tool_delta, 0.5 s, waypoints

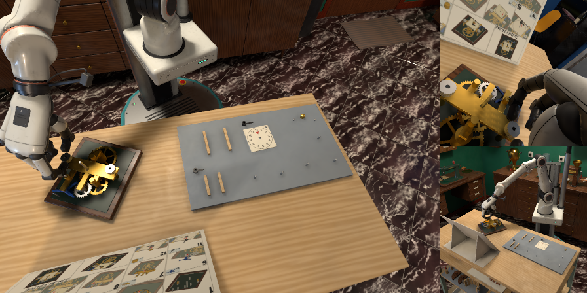R -384 595 282, 1 100 -1, -24 -1 -97, 12, tips 12 42 154, 36 87 156, 9 64 102, -14 59 91, -31 58 81. Base. Camera 661, 4 87 49, 100 -5 0

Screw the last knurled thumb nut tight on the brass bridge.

R500500500500500500488t501511499i500489499m500500499r500500500l501500499 B500500500
